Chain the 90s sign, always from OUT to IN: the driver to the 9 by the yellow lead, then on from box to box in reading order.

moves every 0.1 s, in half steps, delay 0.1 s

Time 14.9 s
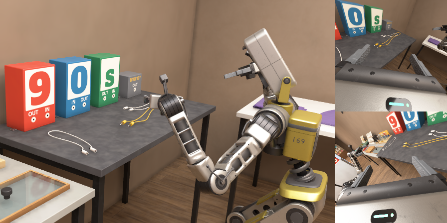C516 R585578699411526461471535589110e657626748 L504587591486516598599502514110e552638532

hold
R500496500 L500496500
R500484500e500486500 L500484500e500486500
R500470500e500472500 L500470500e500470500
R500458500e500458500 L500458500e500458500
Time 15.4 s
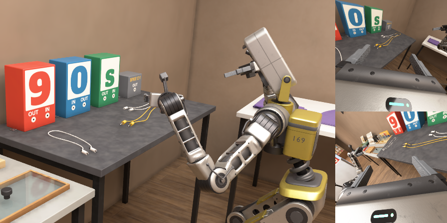C516 R585574699411526461471535589110e657622749 L504583591486516598599502514110e552634531

R500450500e501448503 L500450500e499450497
R500448500e503444503 L500448500e497448497
R500456500e502456501 L500458500e498458499
R500462500e500462500 L500462500e499462502
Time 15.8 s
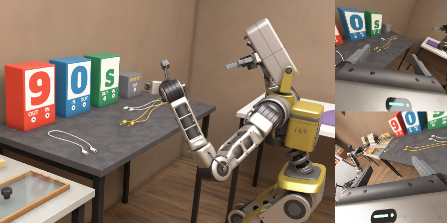C516 R585564699411526462471535589110e658611749 L504573591486516598599502514110e551624531

R500462500e498464499 L500462500e500462500
R500462500e500464500 L500462500e500462500
R500462500e500462500 L500462500e500462500
R500464500e500464500 L500464500e500464500
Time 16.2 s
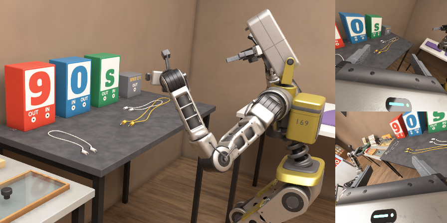C516 R585555699411526461471535589110e658603749 L504564591486516598599502514110e551615531

R500466500e500466500 L500466500e502466501
R500464500e500464500 L500464500e502464501
R500468500e499470497 L500468500e503468503
R500480500e497484497 L500480500e503478503
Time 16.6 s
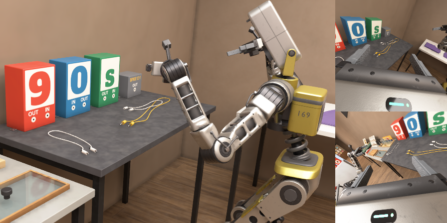C516 R585548699411526461471535589110e658596749 L504556591485516598599502514110e551608531

hold
hold
R500500500 L500500500
hold
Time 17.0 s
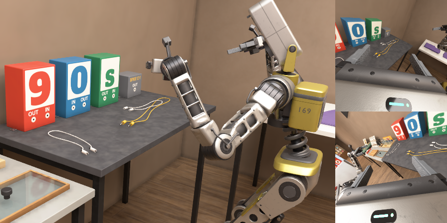C516 R585547699411526461471535589110e657595748 L504556591486516598599502514110e552607532

hold
B501500502
B505500510
B510500522
L498500499 B516501535
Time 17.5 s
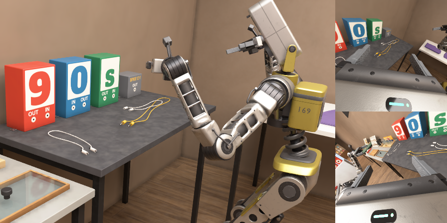C516 R581547699413526459468535588110e651595750 L503556588482516597598502517110e553607530

R496500498 L499500497 B522501547
B527501557
B530501564
L500500500 B532502570
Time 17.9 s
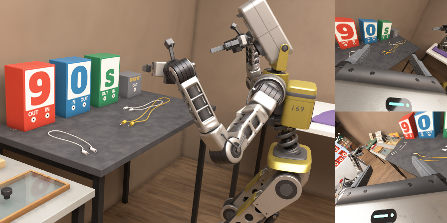C516 R559547693421526445454535582110e620595755 L501556570467516593594502533110e559607522

L501500498 B534503574
B535503576
B535502576
B534502574
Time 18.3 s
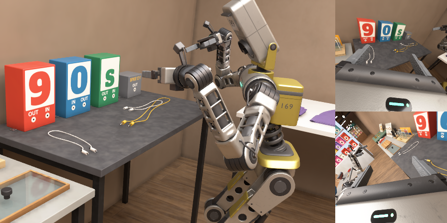C516 R530547679435526428437535569110e576595754 L502556546446516583584502554110e570607512

B532502570
B529502563
B525502555
B521501545
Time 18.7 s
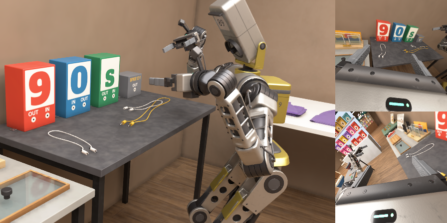C516 R509547662450526417425535556110e540595744 L507556526431516571572502569110e581607506

L499500502 B516500534
B510500521
B504500509
R503498503 L501498503
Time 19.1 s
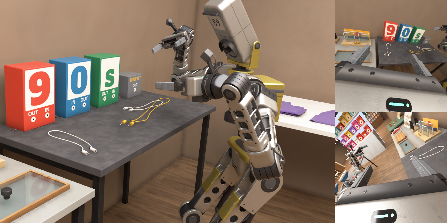C516 R502547654457526414421535550110e527595739 L510556519426516566567502574110e585607505

hold
hold
hold
R494520508504496500495
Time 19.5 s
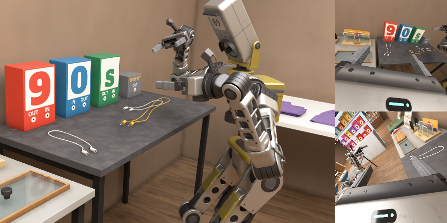C516 R503547655456526414421535550110e527595739 L510556520427516566567502574110e584607505

R486542518511492500484
R476566527517490501500
R471584531522486501473
R469596537524484499500
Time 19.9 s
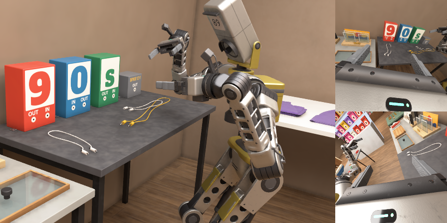C516 R498560660463535414417529548086e530607735 L510556520427516566567502574110e584607505

R466600540526486500460
R465598541525486502460
R467598540527486503477
R466598540527486503500e535520504
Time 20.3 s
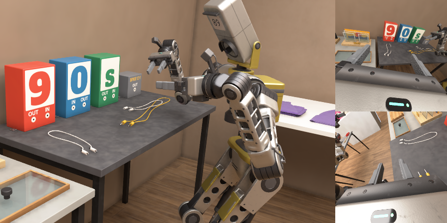C516 R491582669472551419412519542030e536617733 L510556520427516566567502574110e584607505

R465598541527486503500e539506517
R464598543526488505500e533504514
R464598543526488505500
R465598541526488505500
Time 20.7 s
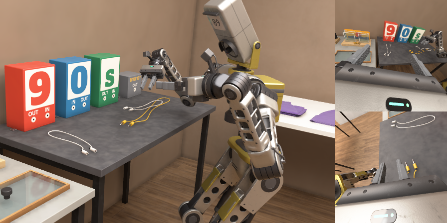C516 R483603678479565427407510536030e543619735 L510556520427516566567502574110e584607505

R466596540526490505500
R468590530522492505500
R472582519517494505500
R481564503510496502500
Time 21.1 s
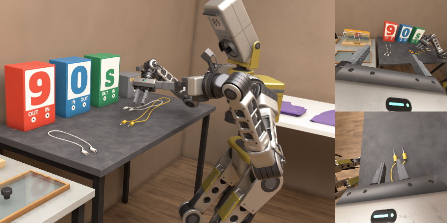C516 R476623685481575437405501530030e546620735 L510556520427516566567502574110e584607505

R488540493
R495522491502500501500
R498510495
hold
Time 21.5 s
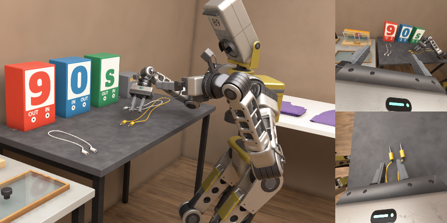C516 R475629684481577438404500530030e547621734 L510556520427516566567502574110e584607505

hold
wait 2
R498510488
R494522478e497516486
R492530473
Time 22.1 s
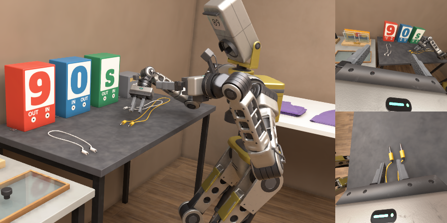C516 R474631682481577439404500530030e546623733 L510556520427516566567502574110e584607505

R491534470
R491532475
R493530480
R497526488
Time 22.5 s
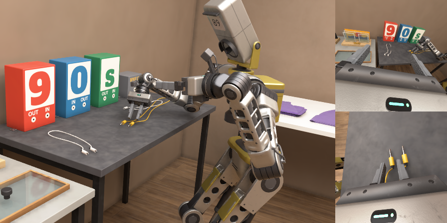C516 R472638676481577439404500530030e546626730 L510556520427516566567502574110e584607505

R499522491
R500512496
hold
hold
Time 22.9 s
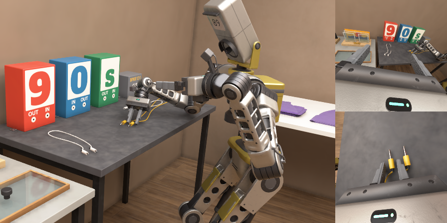C516 R472642675481577438404500530030e546627729 L510556520427516566567502574110e584607505

R500500500500500500470
hold
hold
hold
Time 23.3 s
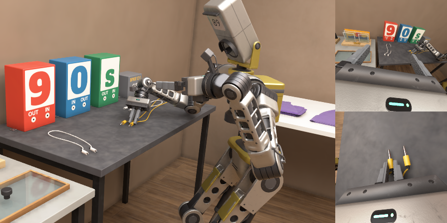C516 R472642675481577438404500530013e546627729 L510556520427516566567502574110e584607505

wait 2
R497482501500508500500
R497462503500516500500
R497444512500526500500e499492506
R499438523500532500500e503492508
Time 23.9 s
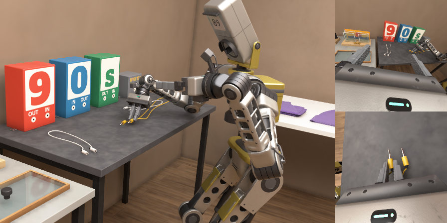C516 R472634676474577441409500540013e546625730 L510556520427516566567502574110e584607505

R502450551500536500500e519492517
R506468577500536500500e537494520
R508486597500536500500e550500515
R511496607500536500500e555504508
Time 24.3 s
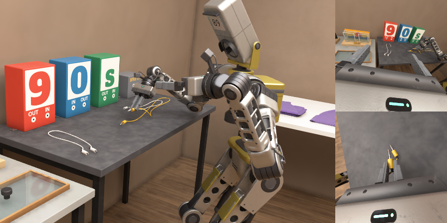C516 R473627691459576450423500564013e554625733 L510556520427516566567502574110e584607505

R511500611500536500500e550506504
R510502613503536499500e543506501
R512502614501536498500
R512502614500536500500
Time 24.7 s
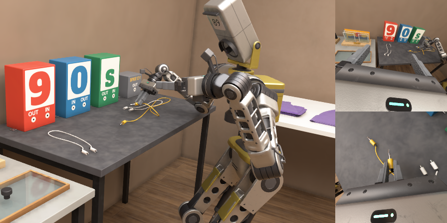C516 R475626715447577463443500582013e563626734 L510556520427516566567502574110e584607505

R512502614500536500500
R512500614503536499500
R512500614503536499500
R512500614500536500500
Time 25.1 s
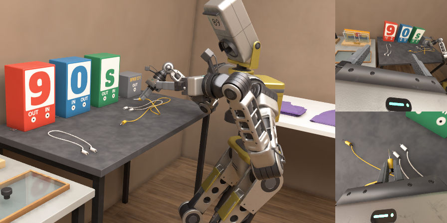C516 R478626740440577479467500594013e568625735 L510556520427516566567502574110e584607505

R514500615500536500500e502496505
R514500615502536501500e498494506
R515500613502536501500e498488510
R516500614501536498500e496484514
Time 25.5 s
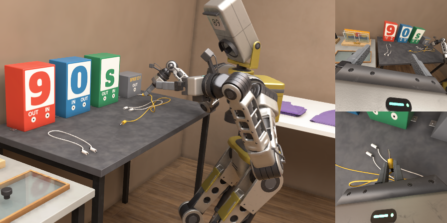C516 R481626765436576495493500600013e569623736 L510556520427516566567502574110e584607505

R516500614500536500500
R513500612502536501500
R503504606502536501500
R490510594501536498500
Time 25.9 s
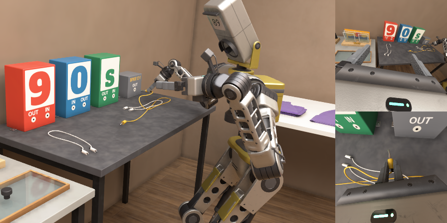C516 R484627789437576512520501598013e566619740 L510556520427516566567502574110e584607505

R474518576501536498500
R462524558502534501500
R465522537502526501500
R472516520502518501500
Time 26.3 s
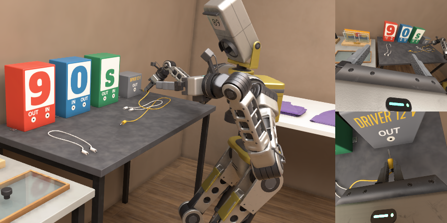C516 R478631803442577527543500590013e560614743 L510556520427516566567502574110e584607505

R481508509502510501500
R490504502
hold
R498500499500500500500
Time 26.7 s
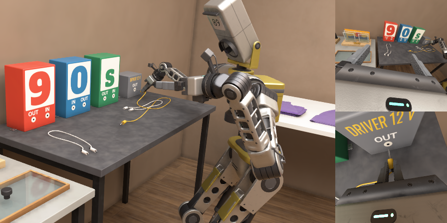C516 R475632804443577530547500588013e558614743 L510556520427516566567502574110e584607505

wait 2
R493500506
R486498512
R484498513
R485500509
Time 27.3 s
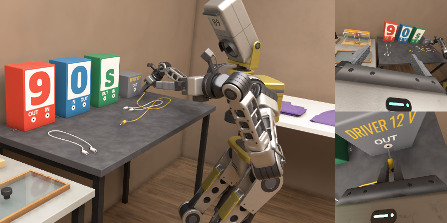C516 R474632806443577530547500588013e556611744 L510556520427516566567502574110e584607505

R484500506e483494499
R486500507
R491500505
hold
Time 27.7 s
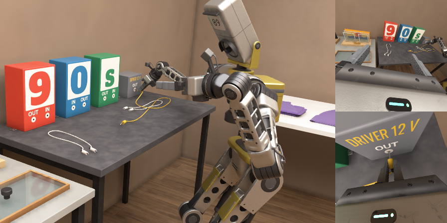C516 R470632807443577530547500588013e553610744 L510556520427516566567502574110e584607505

hold
R492500503
R483500508
R478500510
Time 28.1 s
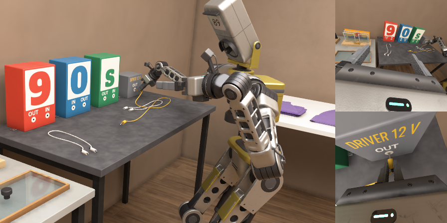C516 R469632808444577530547500588013e552608744 L510556520427516566567502574110e584607505

R478500510501500503500
R478498510
R475498513
R472496514
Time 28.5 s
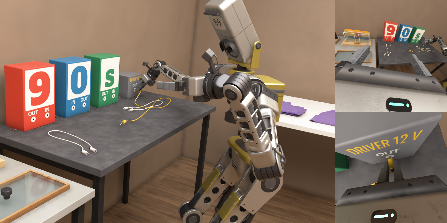C516 R467632809444578529547500588013e549605745 L510556520427516566567502574110e584607505

R475496513
hold
hold
hold
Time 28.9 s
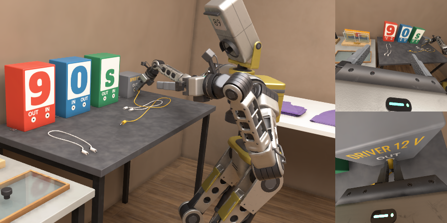C516 R466632810445579529546500589013e547603745 L510556520427516566567502574110e584607505

hold
R489498504
R500500500
R501500498
hold
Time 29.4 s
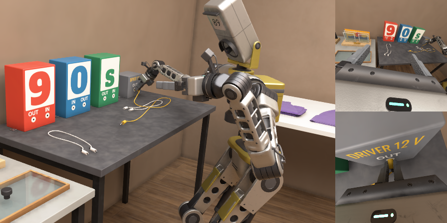C516 R466632810443577530547500589013e549606745 L510556520427516566567502574110e584607505

hold
R501500498
hold
R501500498
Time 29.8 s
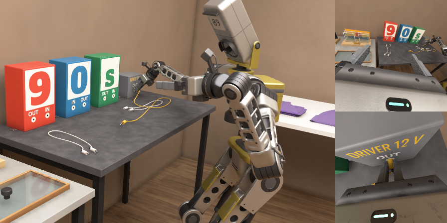C516 R466632810443576530547500588013e549606745 L510556520427516566567502574110e584607505

R501500498500500500517
hold
R500500500
hold
R503498499
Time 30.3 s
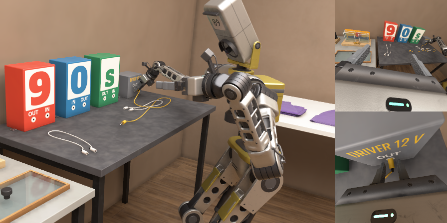C516 R466632810443576530547500588030e549606745 L510556520427516566567502574110e584607505

R514484493
R526470485
R536458472498498499500
R540452456499496497500
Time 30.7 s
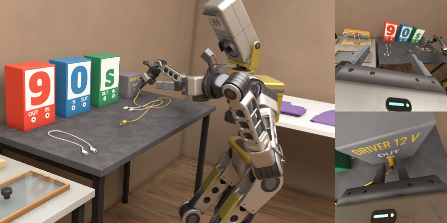C516 R470628807443576530547500588030e554608745 L510556520427516566567502574110e584607505

R535454434498490495500
R526462413495484491500e519522491
R518468401495482491500
R516470396496482489500
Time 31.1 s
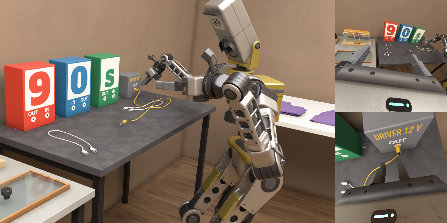C516 R477618792444579524539500592030e559613743 L510556520427516566567502574110e584607505

R517472394496480489500
R514472395494480489500
R515472400496480489500e506490507
R514474406496482489500e516472518
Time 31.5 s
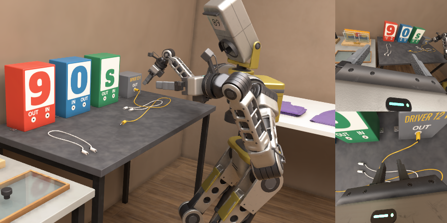C516 R480612770447584515526500596030e561613744 L510556520427516566567502574110e584607505

R511480424497486492500e519466521
R508486447498490495500e514470517
R504492471497494497500
hold
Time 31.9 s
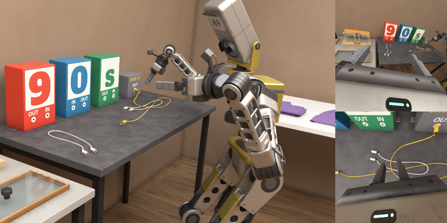C516 R483608755450586509518499598030e565608747 L510556520427516566567502574110e584607505

hold
hold
hold
B500500507
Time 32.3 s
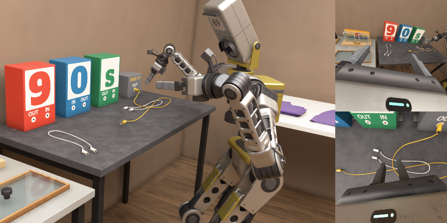C516 R483608755451587508517500599030e564607747 L510556520427516566567502574110e584607505

B500500519
R498500499 B500500532
L501500498 B500500544
R499500497 L503500499 B500500555
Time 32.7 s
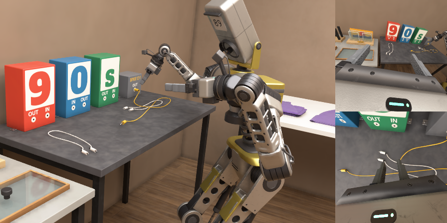C516 R472608745450587504508500600030e554607744 L520556513421516559560502580110e595607504

R499500497 L503500499 B500500564
B500500570
R498500499500498500500 B500500574
B500500575
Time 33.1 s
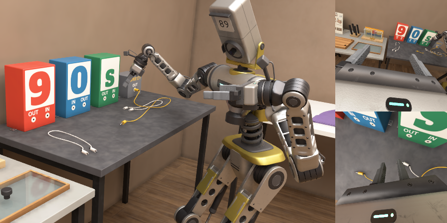C516 R450608717451587493487500599030e531607734 L545556501410516542542502591110e621607508

B500500574
B500500570
L500500500 B500500564
B500500555
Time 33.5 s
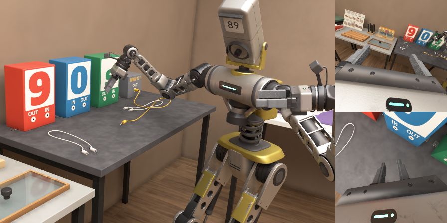C516 R434608685453587483466500594030e509607718 L574556494404516522522502598110e646607517

R501500503 B500500545
B500500534
L497500501 B500500521
R501500503 B500500507
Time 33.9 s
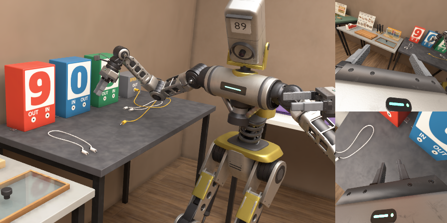C516 R429608668455587478456500590030e500607709 L588556493402516511511502599110e658607524

R501500503500502500500 L496500500 B504500492
B510500479
R498502499 B516500466
R499502502 B522499455
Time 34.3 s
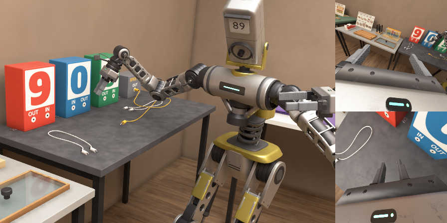C516 R429608674454587481462500592030e503607711 L578556490403516516517502599110e649607517

L497500501 B527499444
B531498436
B534498430
R499500502 B536497427
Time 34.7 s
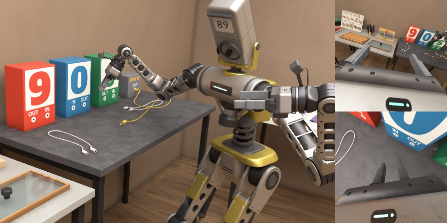C516 R431608695451587490480500598030e510608718 L542556487407516534535502594110e618607500

B536497425
B535498427
B533498431
B530498437
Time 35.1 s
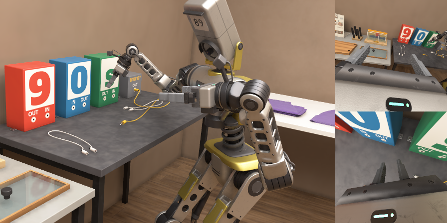C516 R438608719450587501502500600030e520608723 L500556491417516554555502584110e577607487

B526498445
R500500500 B521499456
B515500468
R499500497 B509500481
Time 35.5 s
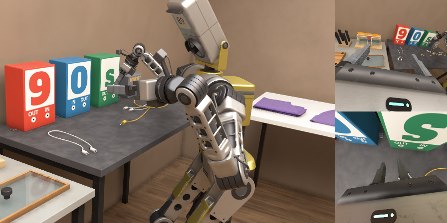C516 R445608733451587508516500599030e527608726 L475556498426516565566502575110e550607484

L503498497
hold
R501498498
hold
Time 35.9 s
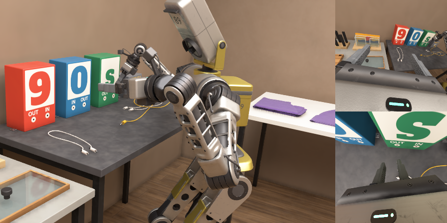C516 R446608734451587508517500599030e528607726 L474556499426516566567502574110e548607484

L500502500
hold
hold
R503502493500494500500
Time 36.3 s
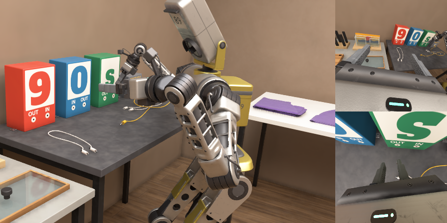C516 R446608734451587508517500599030e528607726 L474556499426516566567502574110e548607484

R506506485501486503500
R510510476500476504500
R512512468500468504500e522512494
R514512462500464504500e529504497
